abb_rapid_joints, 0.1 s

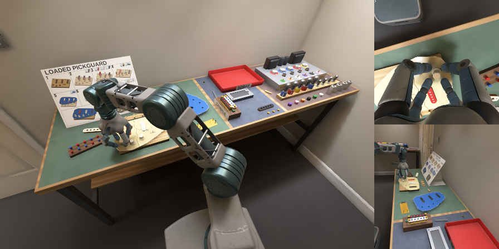R joints 7 -56 39 69 -1 72 12, 537 338 52, -1 0 -100, 79 61 -1, 36, tips 0 -28 157, 28 0 157, 0 28 157, -28 0 157. Torso joints 475. Base. Head -13 47. Camera 18 145 647, 67 -16 -73, -23 -97 0
MoveAbsJ [7.2,-55.7,39.0,69.0,-1.4,72.3,11.9], vmax, fine, tool0;
g_MoveTo 36.2;
Set_thumb [0.0,-27.7,157.2];
Set_index [28.1,0.0,157.5];
Set_middle [0.0,27.5,157.2];
Set_ring [-28.0,0.0,157.4];
Set_torso [474.8];
Set_base [0.0,0.0,0.0];
Set_head [-13.2,46.6];

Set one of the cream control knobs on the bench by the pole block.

MoveAbsJ [7.2,-55.7,39.1,69.0,-1.4,72.2,11.9], vmax, fine, tool0;
g_MoveTo 29.1;
Set_thumb [0.0,-24.5,157.2];
Set_index [23.9,0.0,157.5];
Set_middle [0.0,24.2,157.2];
Set_ring [-23.7,0.0,157.4];
